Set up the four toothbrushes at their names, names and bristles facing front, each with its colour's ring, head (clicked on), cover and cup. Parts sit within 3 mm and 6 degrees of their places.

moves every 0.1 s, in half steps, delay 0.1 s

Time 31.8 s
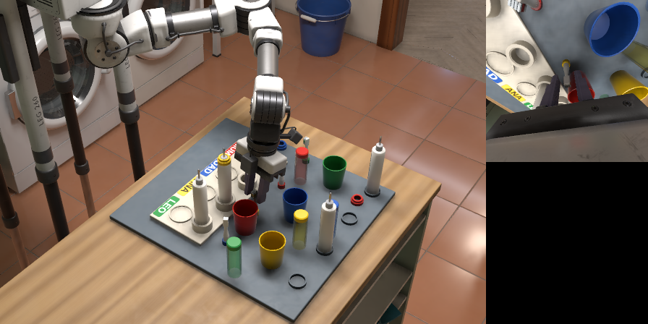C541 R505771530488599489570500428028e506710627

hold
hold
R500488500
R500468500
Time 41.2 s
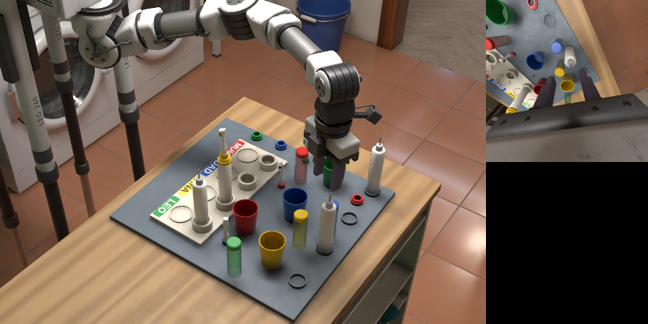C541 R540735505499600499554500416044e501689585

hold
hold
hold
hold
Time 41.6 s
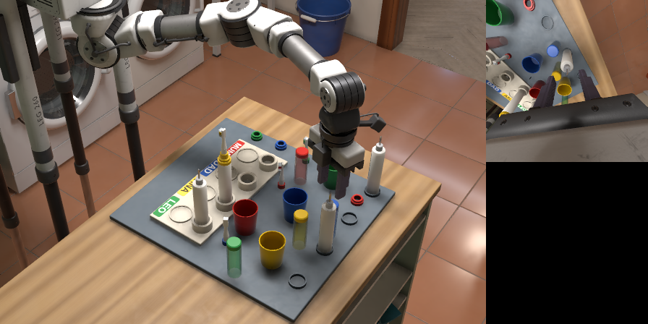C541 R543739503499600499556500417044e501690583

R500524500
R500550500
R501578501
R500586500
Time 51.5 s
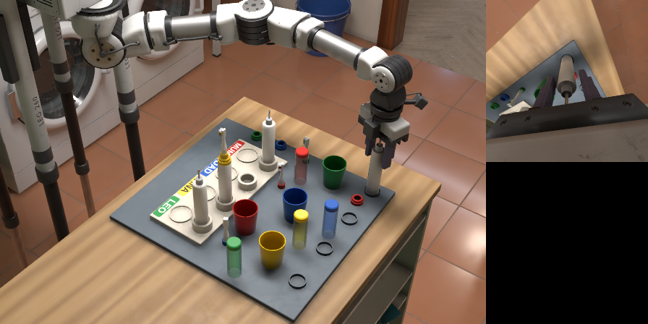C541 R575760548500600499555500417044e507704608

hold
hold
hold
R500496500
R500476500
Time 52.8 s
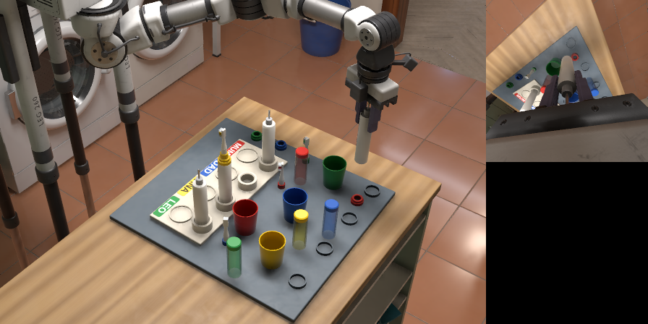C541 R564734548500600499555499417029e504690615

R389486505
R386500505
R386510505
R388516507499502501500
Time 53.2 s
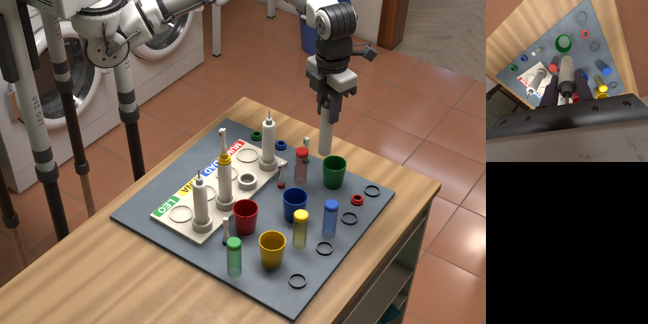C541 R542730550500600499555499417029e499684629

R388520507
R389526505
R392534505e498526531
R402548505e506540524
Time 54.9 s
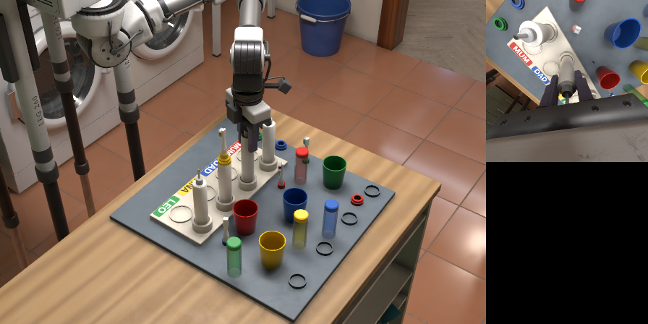C541 R502752552500600499555499416029e497692643

R500522500
R500516500
hold
hold
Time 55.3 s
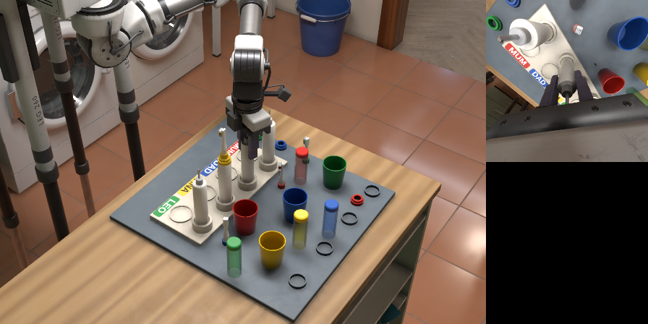C541 R502757552500600499555499416029e498695643

R500502500500500500515
hold
hold
hold
R500496500
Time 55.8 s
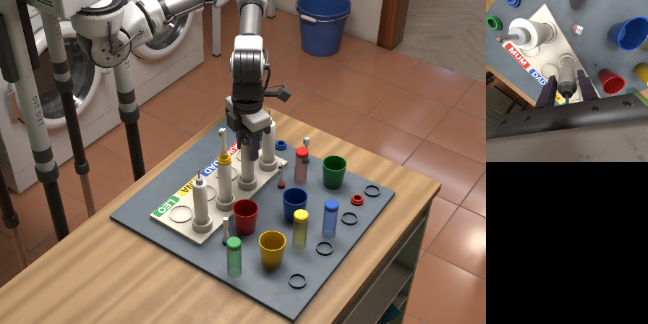C541 R502757552500600499555499416044e498695643

R500478500
R500454500
R500430500
R503416500
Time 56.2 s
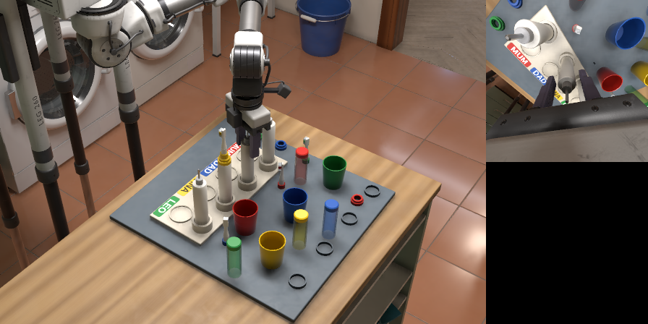C541 R502753552500600499554499416044e497693643

R510404499
R520404495
R543428491
R569462487
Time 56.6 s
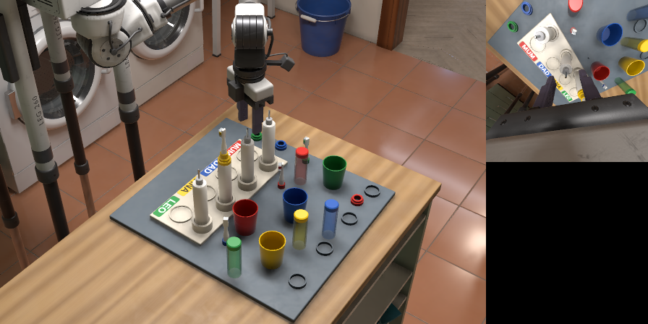C541 R504735552500600499555499416044e495685642

R592502482
R603530480
R603552480
R600562480
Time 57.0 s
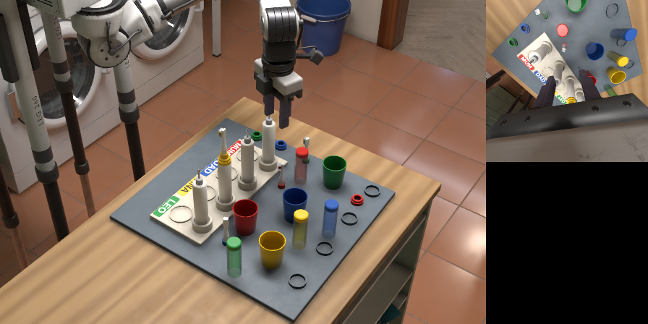C541 R520732548499600499554500416044e498686636

R596568481
R594568482
R594570482
R596572481
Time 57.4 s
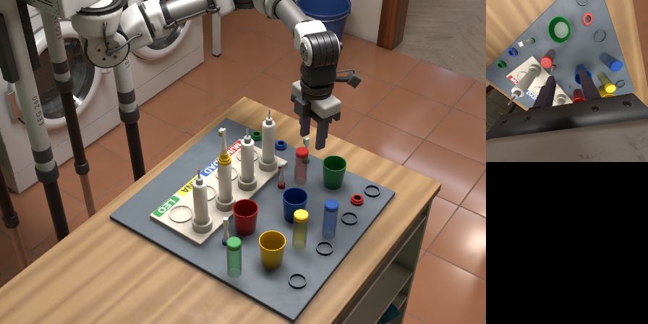C541 R539745545499600499555500416044e503694628

R594574482
R587578484
R572588487
R553596490
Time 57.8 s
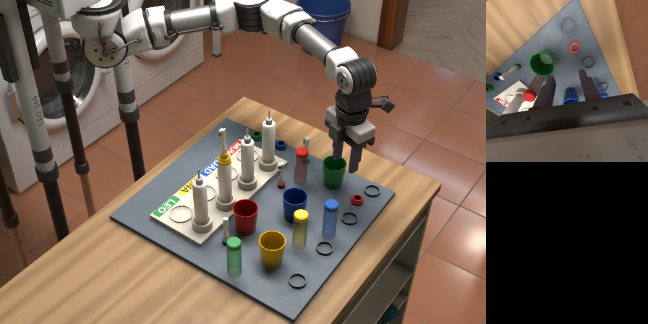C541 R558759541499600499555500416044e507703616

R532588493
R514568495
R503536497
R500514500
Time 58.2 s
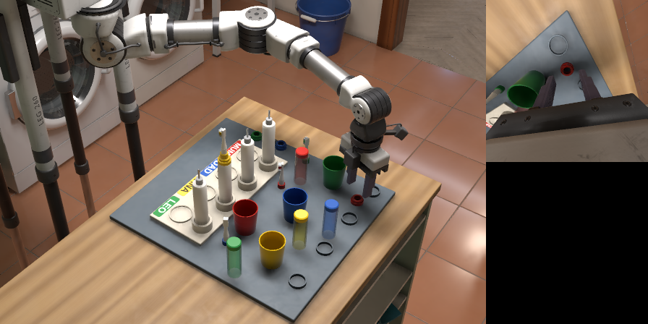C541 R565776540499600499555499416044e508712610

hold
hold
hold
R500516500500500500497
R500530500
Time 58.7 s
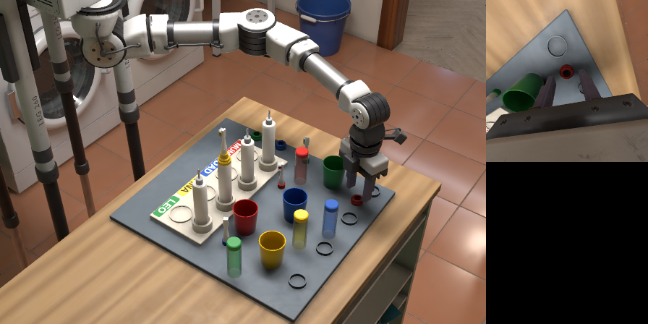C541 R565777540500600499555499416044e508713610

R500536500
R500528500
R500516500
R500506500
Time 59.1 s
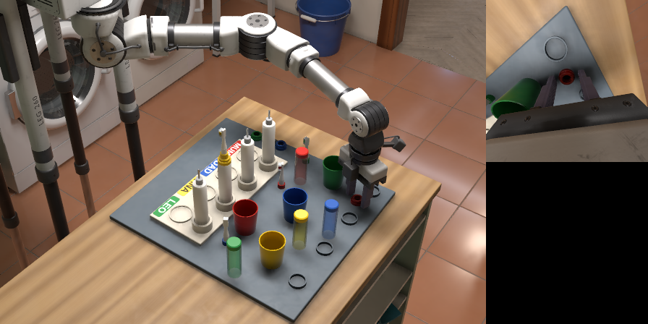C541 R565783540500600499555499416041e508716610

hold
hold
hold
hold
R500500500500500500483
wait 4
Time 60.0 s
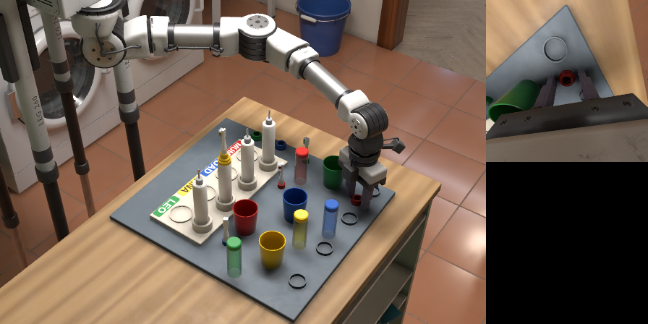C541 R565784540500600499555499416037e508716610

hold
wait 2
R500488500
R499466501
R494436503
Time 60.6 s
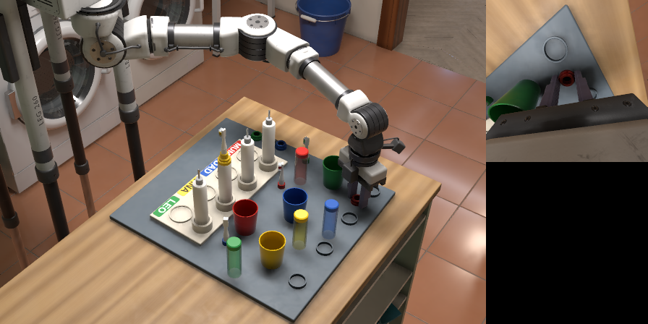C541 R565784540500600499555499416028e508716610

R487412506
R475402514
R462400523
R447408531
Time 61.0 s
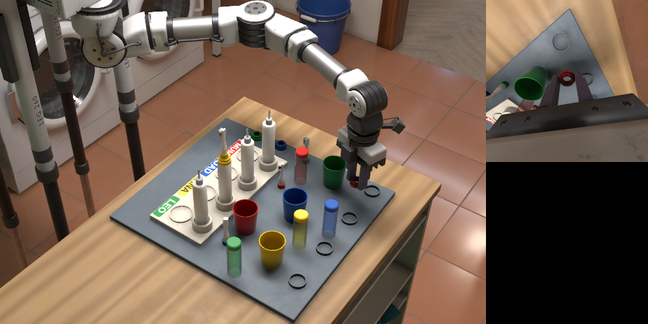C541 R563768541500600499555499416028e507708614

R437416535
R428426540
R421434544
R417442548
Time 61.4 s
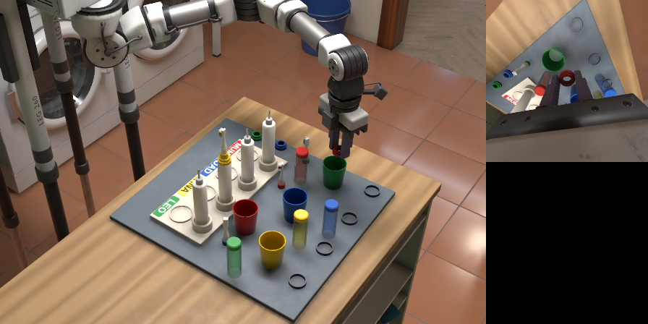C541 R551751548501600499554499416028e504698626

R414446548
R412448549
R411450550
R412458549
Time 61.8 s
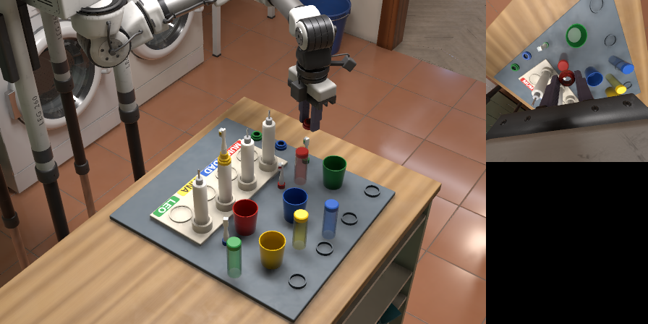C541 R534739557501600499554499416028e498690641

R414470548
R430492539
R453516526
R477524513
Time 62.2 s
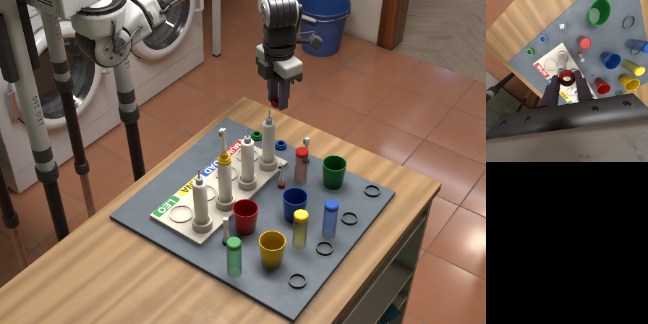C541 R517733567501600499554499416028e490686653

R491516505
hold
hold
hold
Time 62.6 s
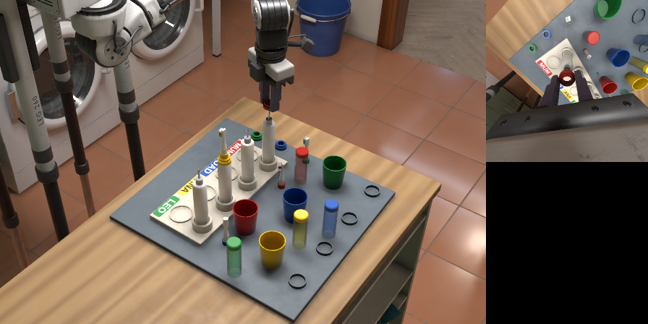C541 R514736569500600499555499416028e489688656

R500520500
R500538500
R500544500
R500536500
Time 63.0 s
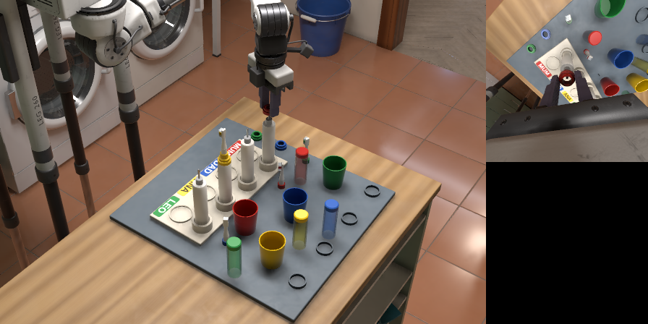C541 R514740569500600499554499416028e489690656

R500530500
R500526500
R500522500
R500520500
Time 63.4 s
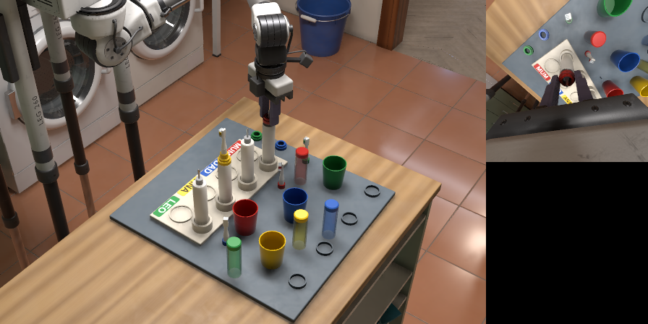C541 R514747569500600499554499416028e490693656

hold
R500504500
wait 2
R500502500501498501512
hold
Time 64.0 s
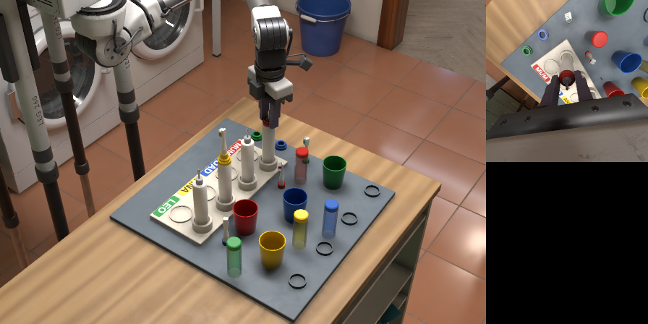C541 R514748569500600499554499416028e490694656

R500502500500500500500
hold
hold
hold
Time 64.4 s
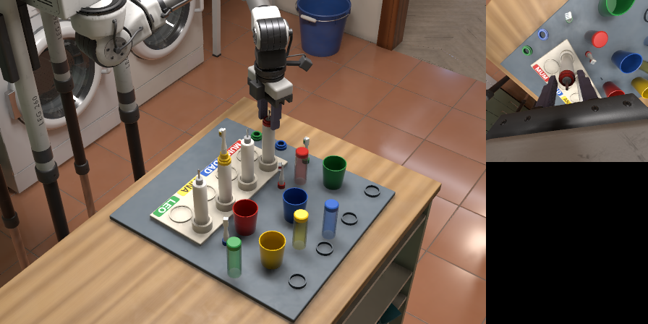C541 R514748569500600499555499416040e490694656

R500488500
R500466500
R503440503500498500500
R504422507500496500500
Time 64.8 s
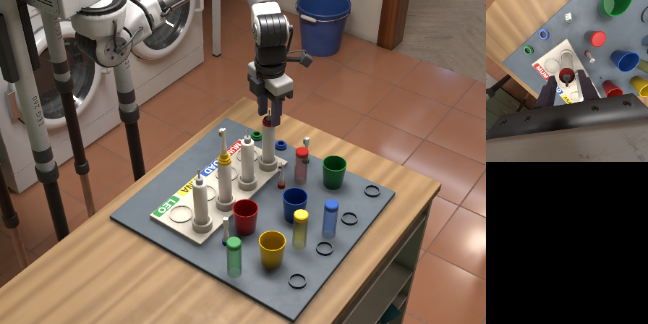C541 R514746568500600499555499416040e490692656

R506432513500496500500
R510460523500496500500
R514504533501494501500
R518544541501492501500
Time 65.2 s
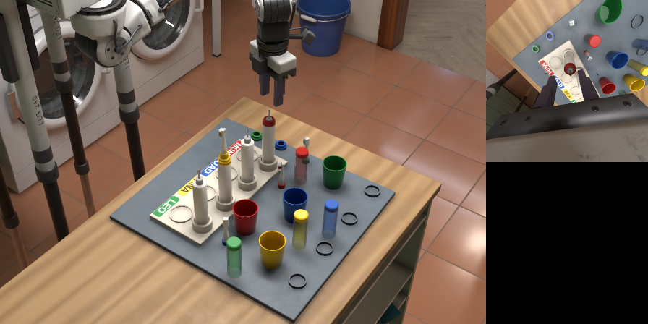C541 R516733572500600499557499418040e487687657

R517576543500492500500
R517594543500490500500
R516602542500490500500
R518604541500488500500
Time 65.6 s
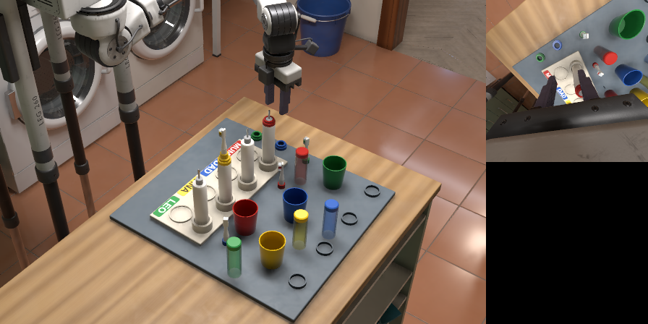C541 R519748581500600499562500422040e485694664

R516604539500490500500
R515602535500490500500
R510592529
R506572519501496499500
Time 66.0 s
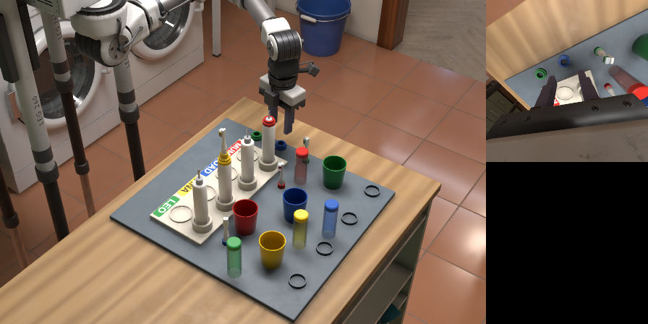C541 R523769588499600499568500427040e483704669

R504546510
R503522503
hold
hold
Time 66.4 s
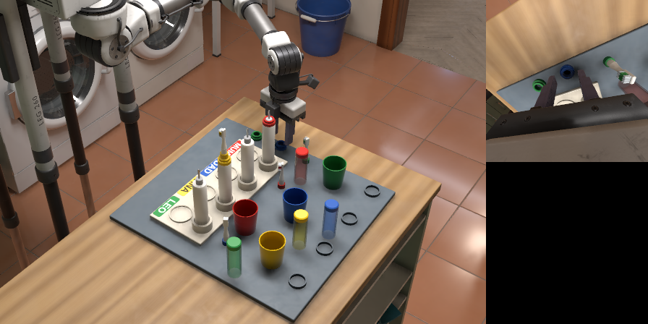C541 R523778590500600500569500427040e482709670

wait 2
R500514500
R499528499
R499534499
R500528500
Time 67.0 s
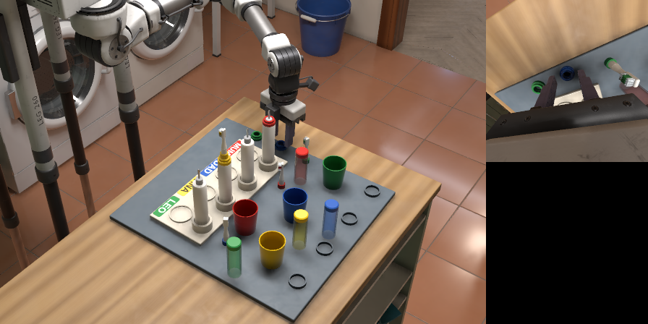C541 R523780590500600500569500427040e483710670

R500518500
hold
hold
hold
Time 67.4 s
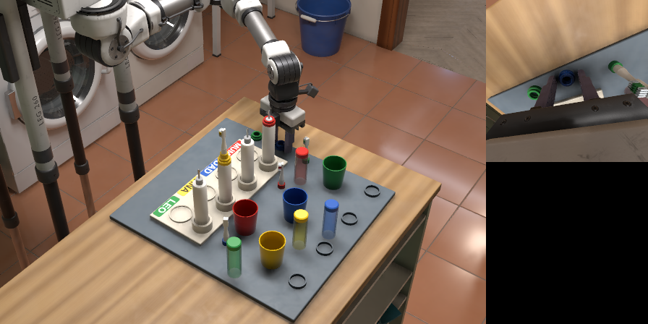C541 R523784590500600500569500427040e483712670

R500498500500500500484
hold
R500500500
hold
hold
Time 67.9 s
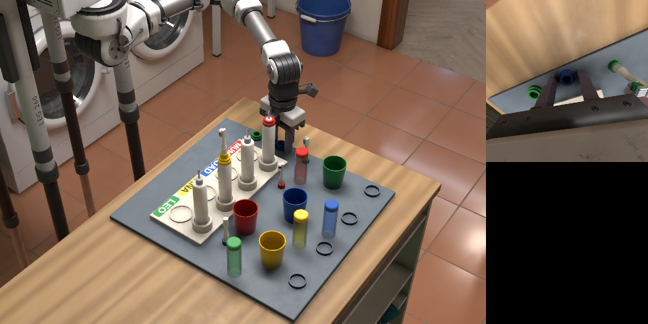C541 R523784590500600500569500427038e483712670

hold
R500488500
R500464500
R499434499500498500500
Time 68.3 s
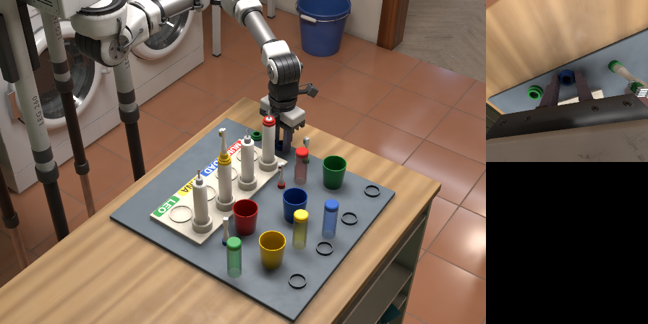C541 R523783590500600500569500427029e483712670

R499408496500496500500
R496394490500496500500
R491388484500494500500
R484390474500492500500
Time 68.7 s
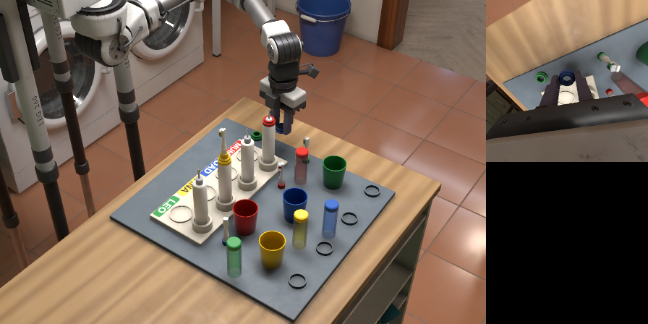C541 R523767589500600500570500429029e482703670

R481392466500492500500
R476398455499492501500
R470406446499492501500
R463416434500492500500
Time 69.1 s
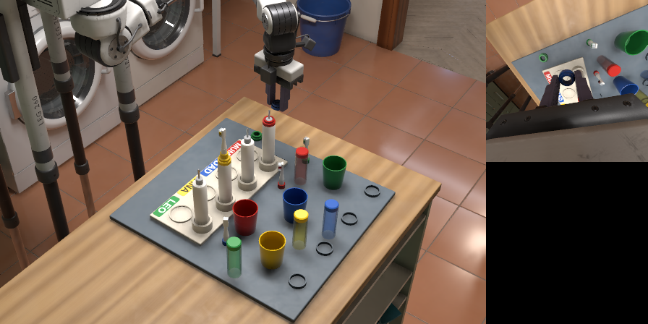C541 R519745582500600499574499432029e483692666

R456426424500492500500
R454440415500492500500
R451456410500492500500e534476430
R454482415500492500500e541502431
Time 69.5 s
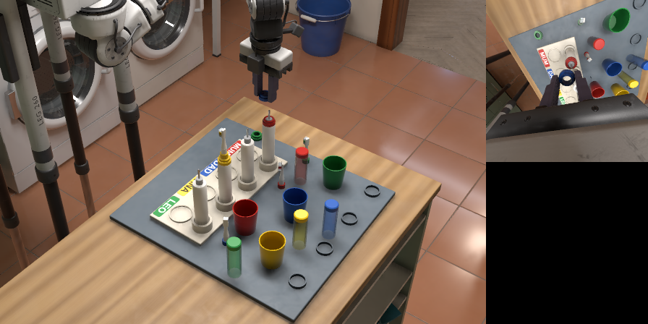C541 R510730568500600499577500437029e487682655

R459514430500494500500e537514443
R472538450
R483552472
R493544490
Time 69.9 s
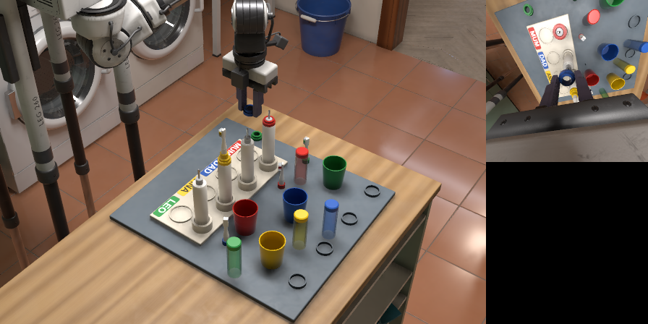C541 R502730553500600500580500440029e494682643

R499524499
hold
hold
hold
hold
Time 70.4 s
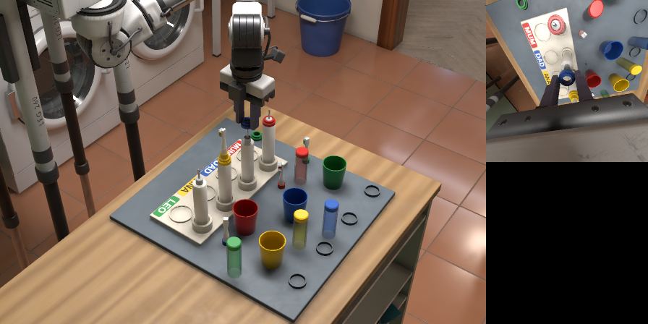C541 R501736552500600500580500440029e495685642

R501500501
hold
R501500501
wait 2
R500518500
R499536499
R499544499
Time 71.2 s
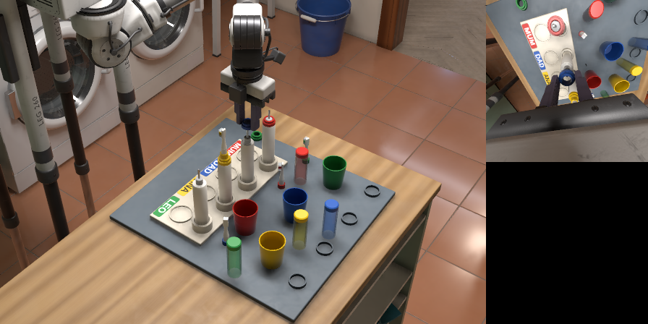C541 R502738552500600500580500440029e495685643

R500538500
R500530500
R500524500
R500520500
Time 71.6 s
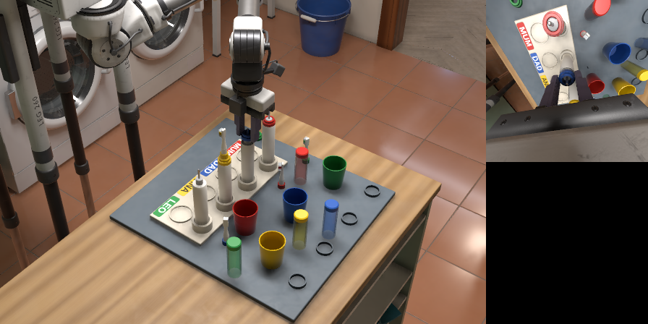C541 R502745552500600500580500440029e496688643

R500520500
hold
R500506500
hold
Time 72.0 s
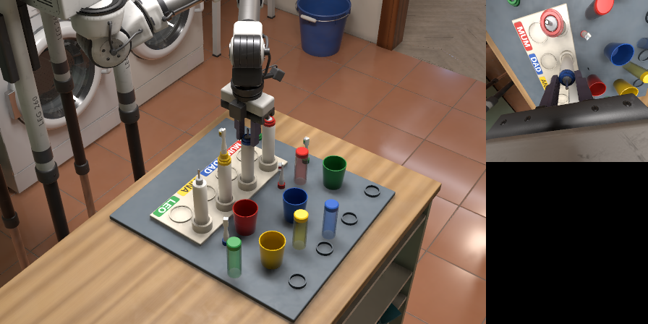C541 R502748552500600500580500440029e497690643

hold
R500502500500500500512
hold
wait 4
R500486500
